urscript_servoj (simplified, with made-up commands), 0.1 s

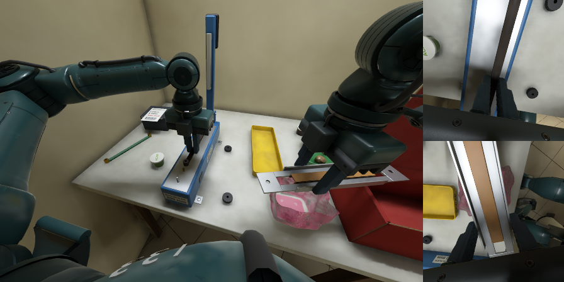R joints 124 41 -96 123 -60 90 -29, 320 -121 180, 0 0 -100, -94 -34 0, 49. L joints 104 43 -90 114 104 -95 70, 393 150 119, -1 -1 -100, -3 -100 1, 11. Torso joints 247. Base. Head 14 40. Camera 112 22 405, 74 19 -65, 25 -97 0
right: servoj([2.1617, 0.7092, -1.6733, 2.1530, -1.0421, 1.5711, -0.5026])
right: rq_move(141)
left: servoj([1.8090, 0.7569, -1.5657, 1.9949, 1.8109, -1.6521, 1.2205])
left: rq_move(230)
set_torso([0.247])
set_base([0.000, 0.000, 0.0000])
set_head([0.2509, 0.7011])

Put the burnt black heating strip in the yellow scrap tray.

right: servoj([2.1622, 0.7101, -1.6732, 2.1530, -1.0422, 1.5720, -0.5031])
right: rq_move(163)
left: servoj([1.8092, 0.7555, -1.5660, 1.9947, 1.8104, -1.6527, 1.2216])
left: rq_move(254)
set_base([-0.001, -0.022, -0.0001])
set_head([0.2512, 0.6981])
